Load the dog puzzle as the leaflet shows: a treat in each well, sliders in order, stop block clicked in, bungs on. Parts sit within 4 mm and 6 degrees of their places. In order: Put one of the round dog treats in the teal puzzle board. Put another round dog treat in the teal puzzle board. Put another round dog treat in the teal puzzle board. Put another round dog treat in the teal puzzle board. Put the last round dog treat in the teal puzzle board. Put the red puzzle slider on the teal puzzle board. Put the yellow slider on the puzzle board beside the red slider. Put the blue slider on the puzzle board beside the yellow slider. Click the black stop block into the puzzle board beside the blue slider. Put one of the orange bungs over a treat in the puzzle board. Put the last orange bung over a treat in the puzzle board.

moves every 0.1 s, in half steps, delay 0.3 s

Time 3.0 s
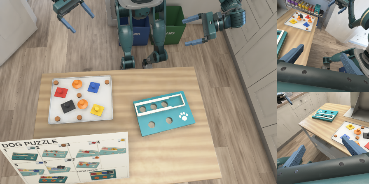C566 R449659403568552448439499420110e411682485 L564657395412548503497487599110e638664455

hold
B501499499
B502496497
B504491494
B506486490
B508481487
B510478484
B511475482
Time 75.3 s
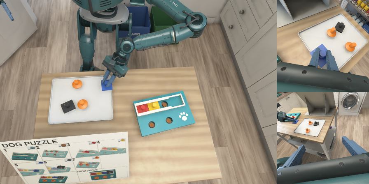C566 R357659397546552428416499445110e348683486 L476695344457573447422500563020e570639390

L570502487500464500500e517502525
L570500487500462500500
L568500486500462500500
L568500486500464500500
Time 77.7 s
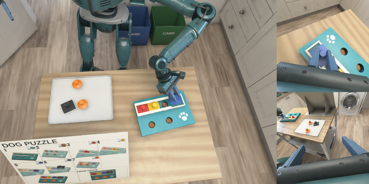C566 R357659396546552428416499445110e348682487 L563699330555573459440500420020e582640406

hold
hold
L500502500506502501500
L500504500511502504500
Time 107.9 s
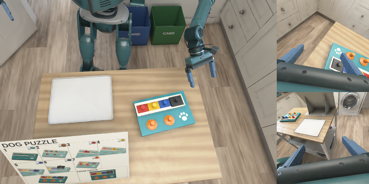C566 R357659396546552428416499445110e348683486 L588676342536564432412500453109e593634450

hold
hold
hold
hold
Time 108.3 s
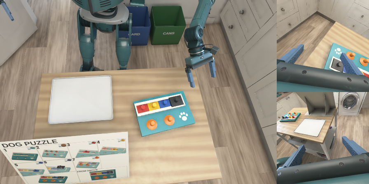C566 R357659397546552428416499445110e348683486 L588676342536564432412500453109e593634450

hold
hold
hold
hold
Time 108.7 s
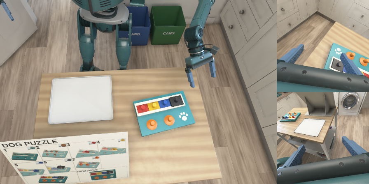C566 R357659397546552428416499445110e348683486 L588676342536564432412500453109e593634450

done
